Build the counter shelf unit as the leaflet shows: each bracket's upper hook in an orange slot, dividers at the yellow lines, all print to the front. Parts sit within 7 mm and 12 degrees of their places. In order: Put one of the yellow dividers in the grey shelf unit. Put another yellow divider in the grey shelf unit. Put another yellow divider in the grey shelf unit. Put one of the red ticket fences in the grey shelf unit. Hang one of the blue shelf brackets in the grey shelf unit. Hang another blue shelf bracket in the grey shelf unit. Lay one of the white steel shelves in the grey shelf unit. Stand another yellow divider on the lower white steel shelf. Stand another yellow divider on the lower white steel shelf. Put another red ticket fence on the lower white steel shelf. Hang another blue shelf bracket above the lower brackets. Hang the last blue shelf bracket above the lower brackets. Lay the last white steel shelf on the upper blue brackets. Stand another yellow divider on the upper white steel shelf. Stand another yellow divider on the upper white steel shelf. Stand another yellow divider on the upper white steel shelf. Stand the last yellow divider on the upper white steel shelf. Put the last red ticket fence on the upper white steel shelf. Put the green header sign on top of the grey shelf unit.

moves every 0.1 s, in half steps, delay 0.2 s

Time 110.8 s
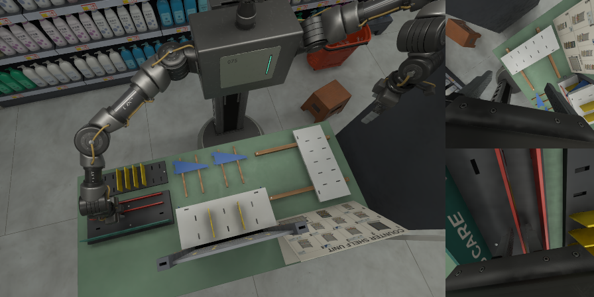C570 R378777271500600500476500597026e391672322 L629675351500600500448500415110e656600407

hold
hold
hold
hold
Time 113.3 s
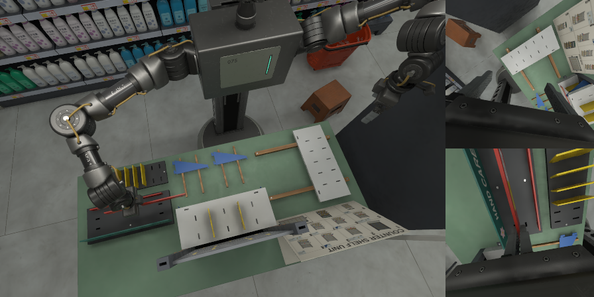C570 R415743277500600499476501597004e385653326 L629675351500600500448500415110e656600407

R605446519e543450465
R605446519e552446462
R604448517e553450464
R604450515e562448463
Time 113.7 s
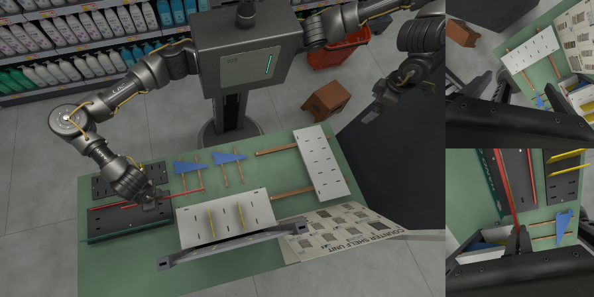C570 R436732281500600499476501597004e394643319 L629675351500600500448500415110e656600407

R606452513e572448462
R608456509e576458462
R613462502e586468459
R612474496e592478460
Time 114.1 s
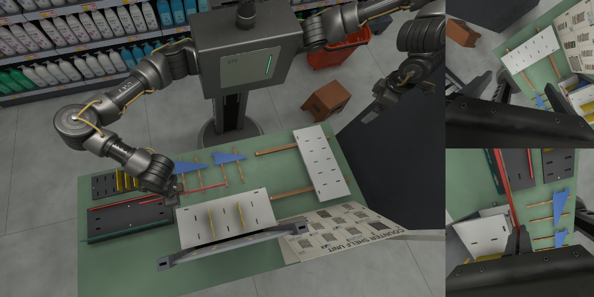C570 R459722283500600499477501597004e408633311 L629675351500600500448500415110e656600407

R611494486e596488462
R607514481
R584542479
R558564482
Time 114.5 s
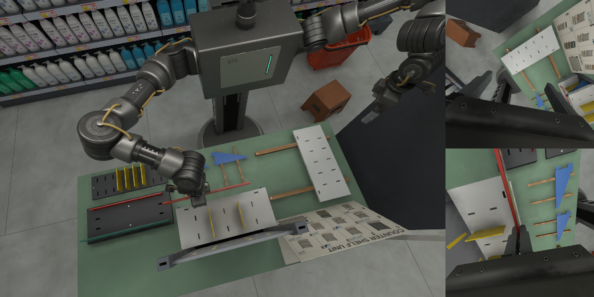C570 R482720281500600500477500597004e429630303 L629675351500600500448500415110e656600407

R527564489
R508548495
R498526500
hold
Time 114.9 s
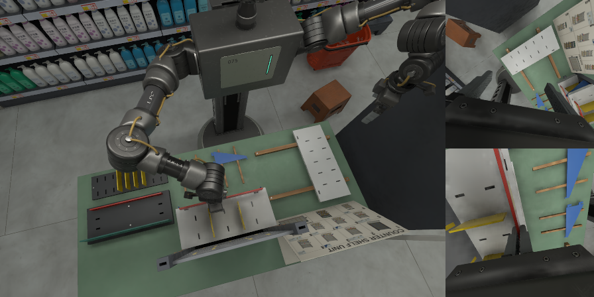C570 R490732278500600500476500597004e437639298 L629675351500600500448500415110e656600407

hold
hold
R500512498500502500500
R498524498
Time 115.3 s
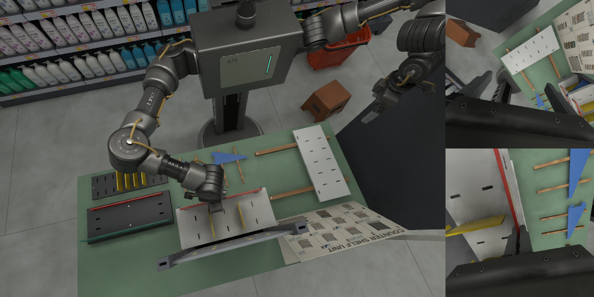C570 R490733278500600499476501597004e437639298 L629675351500600500448500415110e656600407

R498526498
R500518498
R500512500
hold
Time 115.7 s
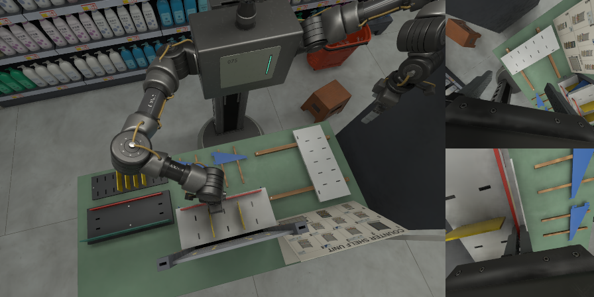C570 R490738278500600500477501597004e438642298 L629675351500600500448500415110e656600407

hold
hold
R500504500500500500522
hold
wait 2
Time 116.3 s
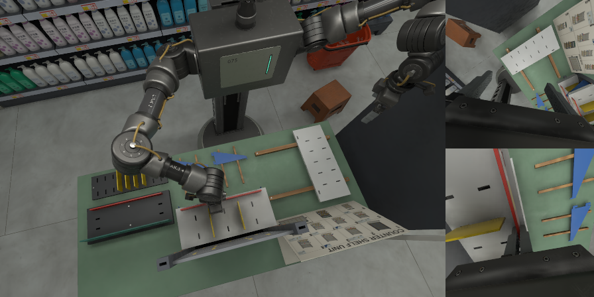C570 R490738278500600499477501597004e438643298 L629675351500600500448500415110e656600407

hold
hold
R498494502
R498474502
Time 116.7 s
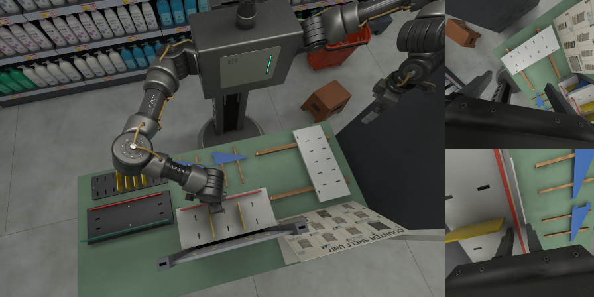C570 R490738278500600499477501597026e438643297 L629675351500600500448500415110e656600407

R500448500
R502428504500502502500e501444512
R503418514500502504500e507438513
R506428540499506512500e524426516
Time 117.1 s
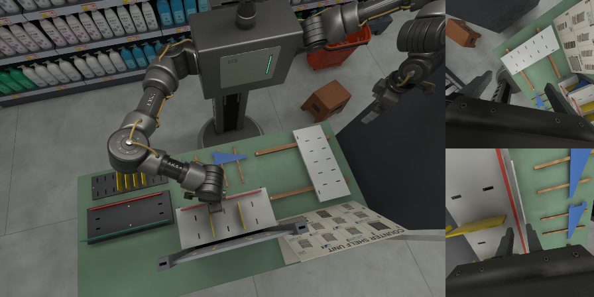C570 R490729278500600499477501597026e437636299 L629675351500600500448500415110e656600407

R509450565498510518540e544430515
R513484585496512523540e568444511
R514516595497512525540e583472503
R514542591498510522540e586506493
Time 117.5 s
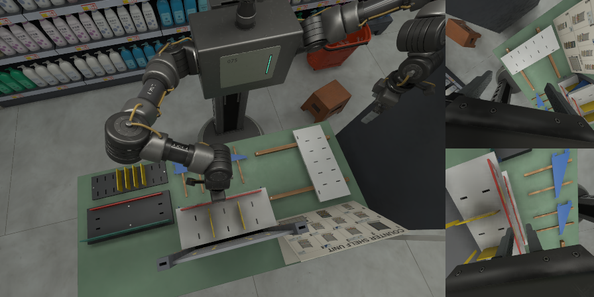C570 R492718290489599497483501599039e445623302 L629675351500600500448500415110e656600407

R515560585500510518527e585534487
R517568581499508514500
R514570577499506512500
R516572577501504510500
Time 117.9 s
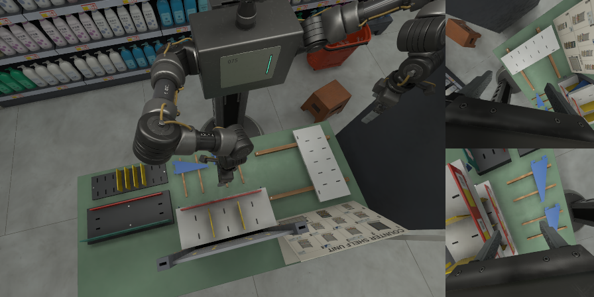C570 R495729308475597497490501600080e463628300 L629675351500600500448500415110e656600407

R516574577501504508500
R516574575501504506500
R516576573500502504500
R515578569500502504500e572580514
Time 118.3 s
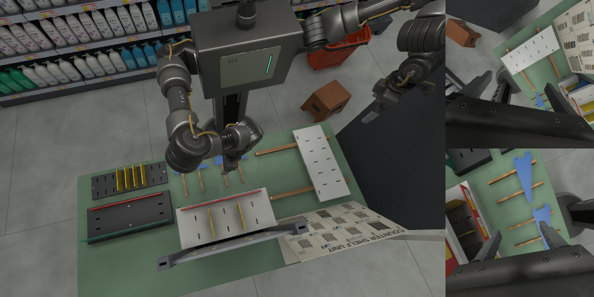C570 R498745324469595498494500600080e480642299 L629675351500600500448500415110e656600407

R515580565e569578521
R514580555500500502500e559582522
R511580543500500502500
R505566526
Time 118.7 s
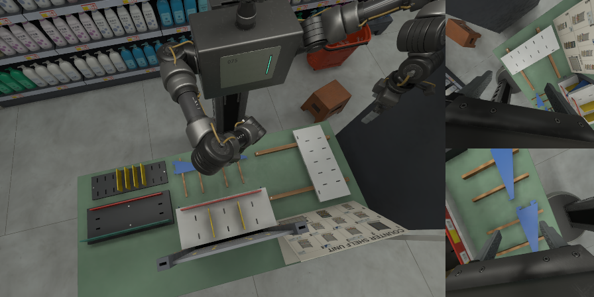C570 R501762338466594498494500600080e494659303 L629675351500600500448500415110e656600407

R501546514
R500524504
hold
hold
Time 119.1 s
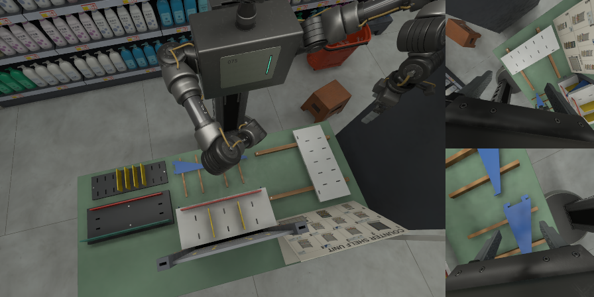C570 R502772342466594498495500600080e497670305 L629675351500600500448500415110e656600407

hold
R500514500
R500530500
R500540500
R502540500
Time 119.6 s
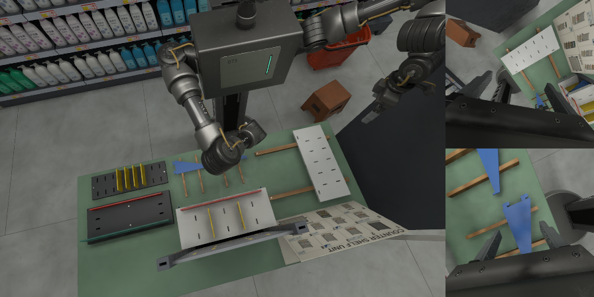C570 R502774341466594498495500600080e497673305 L629675351500600500448500415110e656600407

R502536500
R500528500
R500516500
R500504500
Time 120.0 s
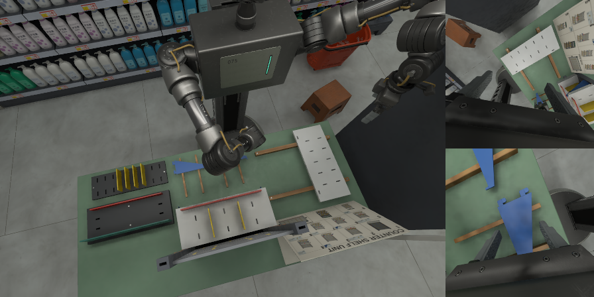C570 R502782341466594498495500600080e497679307 L629675351500600500448500415110e656600407

hold
R500500500500500500460
R500500500500500500460
R500500500500500500460
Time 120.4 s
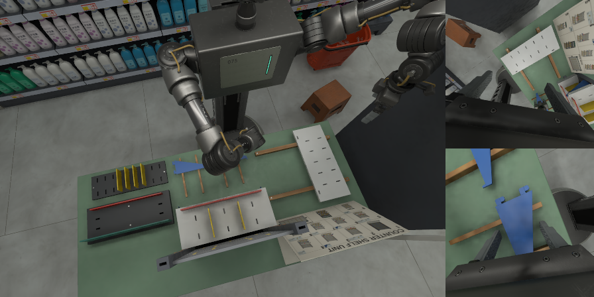C570 R502783341466594498495500600080e497679307 L629675351500600500448500415110e656600407

hold
R500500500500500500460
R500500500500500500490
R500500500500500500490
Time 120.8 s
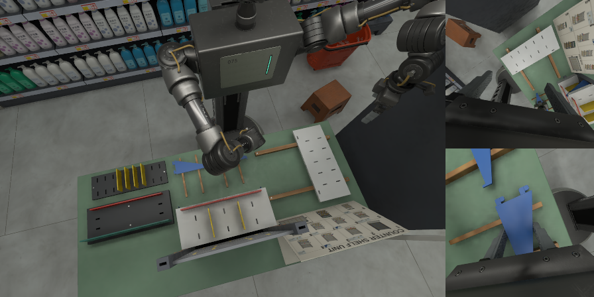C570 R503783341466594498494500600054e497680307 L629675351500600500448500415110e656600407

R500500500500500500490
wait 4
R500470498500498498500
R503440494498496496500e501442488
R514416478495490488500
R524406463492484481500
R529404453489480475500
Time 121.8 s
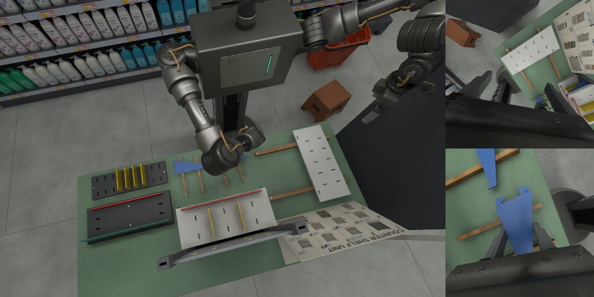C570 R503775340468595496492501600054e497669305 L629675351500600500448500415110e656600407

R531410446487478471500
R534414444487478469500
R536418444487476471500e442416486
R538416442487476471500
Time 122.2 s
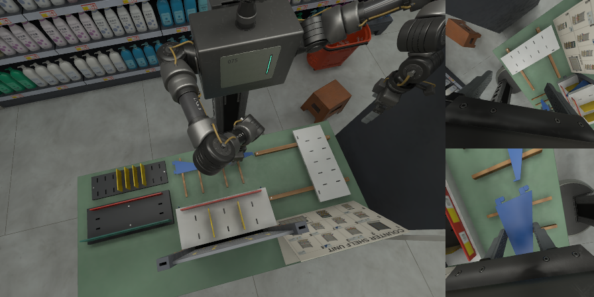C570 R510756330488598485479512597054e488650300 L629675351500600500448500415110e656600407

R540414439487476471500
R540412439487476471500
R542410441487474471500
R540412443487474471500
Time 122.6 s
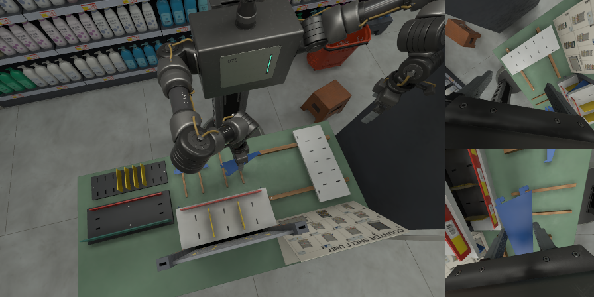C570 R518738318512596476466527590054e472636298 L629675351500600500448500415110e656600407

R539420448485476471500e408478502
R537430454485478471500e416492503
R534442464485478471500
R529454471483476470500
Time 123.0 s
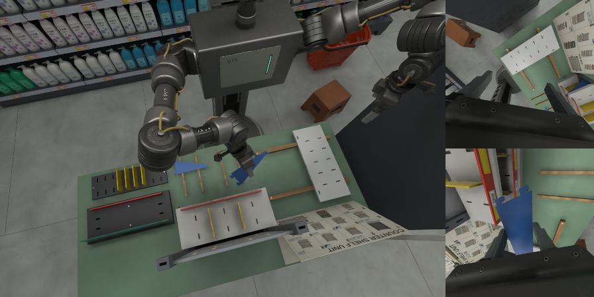C570 R526721306536589471458543580054e453631299 L629675351500600500448500415110e656600407

R524464477483478470500
R520472484483478470500
R519478488483480470500
R517486490483480470500
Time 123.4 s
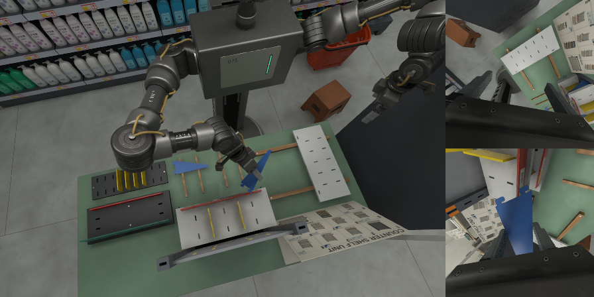C570 R532711300558575469457561566054e436640298 L629675351500600500448500415110e656600407

R517490492483480470500
R515492494482480468500
R513494495482480468500
R511496493482480468500
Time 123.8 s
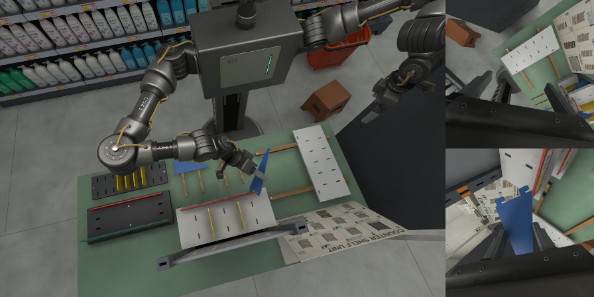C570 R536709298576557470463577552054e421659301 L629675351500600500448500415110e656600407

R513498491480480468500
R513500489480480468500e473574529
R514502484482480468500e486558522
R517502472482480468500e500556516
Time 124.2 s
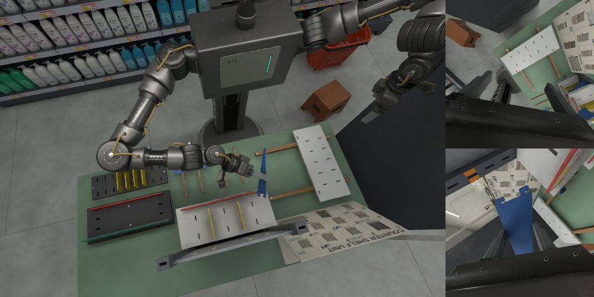C570 R539708296591535476475590536054e412677307 L629675351500600500448500415110e656600407

R518504458483482470500e513550509
R520502438488486477500
R522502423492490485500
R519500432495496492500
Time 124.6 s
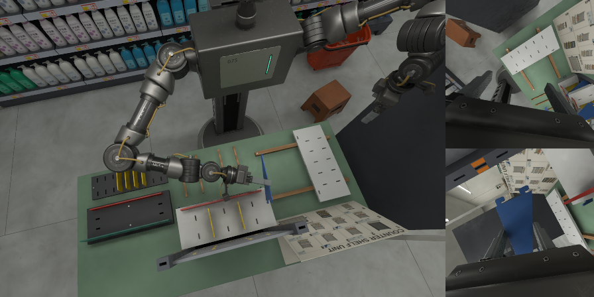C570 R542708289598512486491597522054e414686309 L629675351500600500448500415110e656600407

R513500452
R506498479500500500500
hold
hold
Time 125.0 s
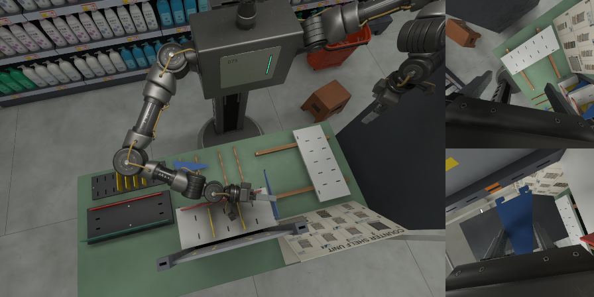C570 R546709276599507489496598519054e419687307 L629675351500600500448500415110e656600407

hold
R501500494
R503500490
R505498489
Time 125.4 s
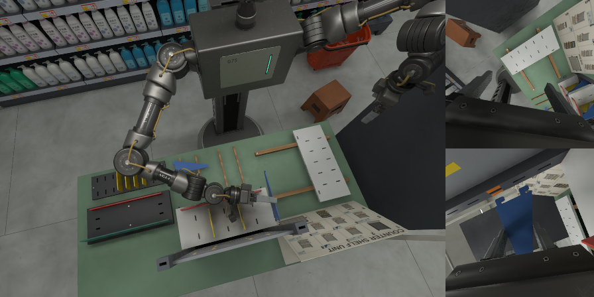C570 R546709276599507490495598519054e420687307 L629675351500600500448500415110e656600407

R503498492
R501498494
R499500494
R502500496
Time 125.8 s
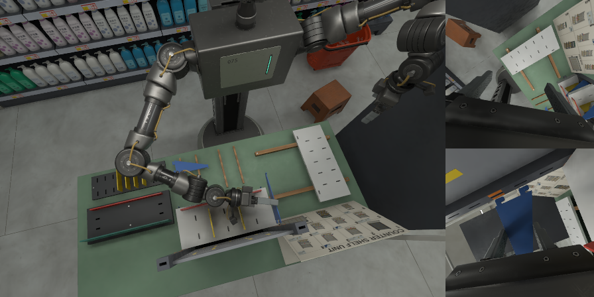C570 R546709274599507490495598519054e421687306 L629675351500600500448500415110e656600407

R502498496
hold
R500498498
R500500496
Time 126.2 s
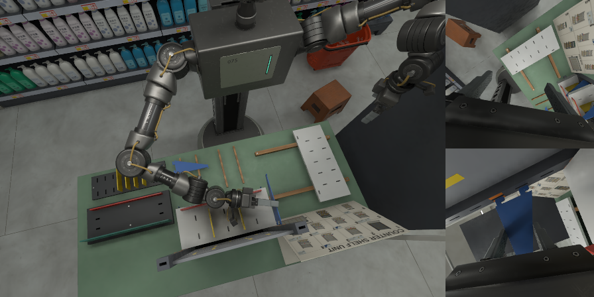C570 R547708273599507489495598519054e421687306 L629675351500600500448500415110e656600407

R501500494
hold
hold
hold
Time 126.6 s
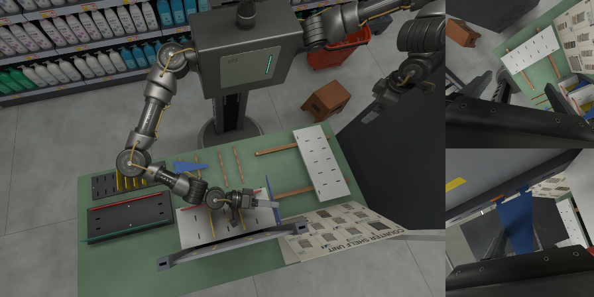C570 R547709272599507490495598519054e422687306 L629675351500600500448500415110e656600407

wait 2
R500498496
R501498492502500498500
R501498492
R501500494
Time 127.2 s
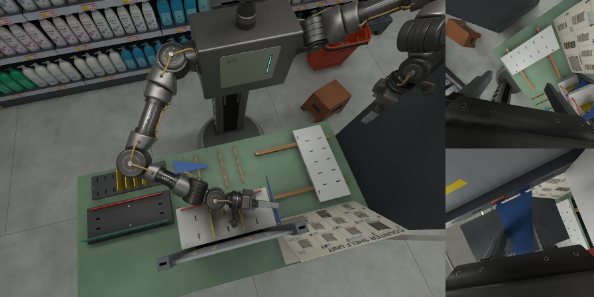C570 R547708271599506490496598519054e422687306 L629675351500600500448500415110e656600407

R501504494
R500510498
R500514500498500500500
R500516502498500500500
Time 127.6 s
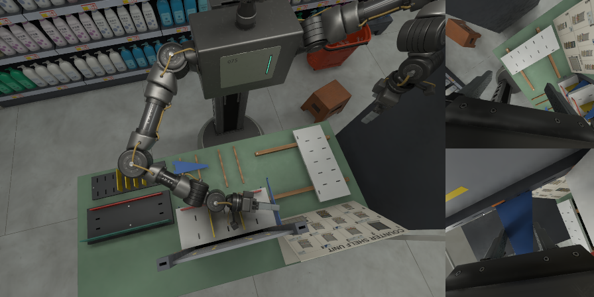C570 R547709270599506489496598519054e423688306 L629675351500600500448500415110e656600407

R500512502
R498504502500500500500
hold
hold
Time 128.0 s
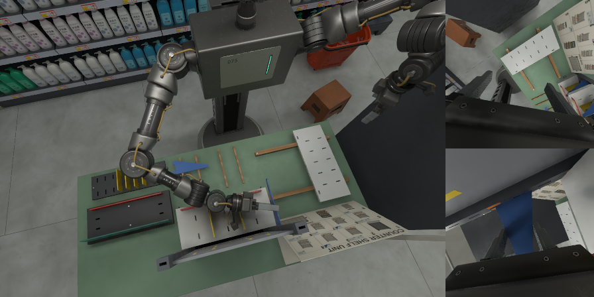C570 R547712270599506489497598518054e424689306 L629675351500600500448500415110e656600407

R498502502500500502516
hold
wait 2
R486494501
R462488504e465482508
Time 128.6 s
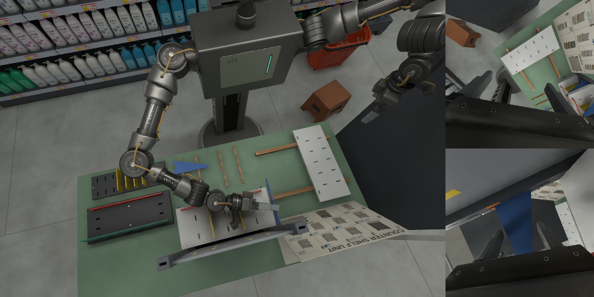C570 R547712270599506489496598518070e423689306 L629675351500600500448500415110e656600407

R437478513505504506500e441466514
R420468521508512515500e418446523
R415462529512516523500
R417464531515518527500
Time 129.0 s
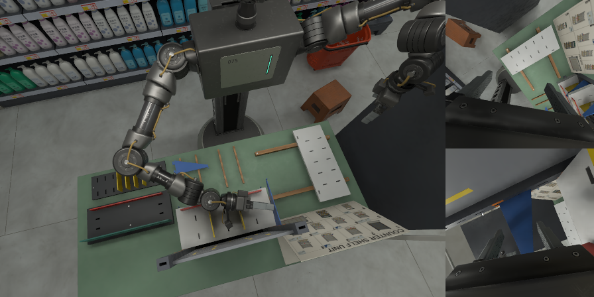C570 R538709271599510487493598520070e412682309 L629675351500600500448500415110e656600407

R421466531515520529500
R425470528515520529500
R426474526515520529500
R428480526515520531500
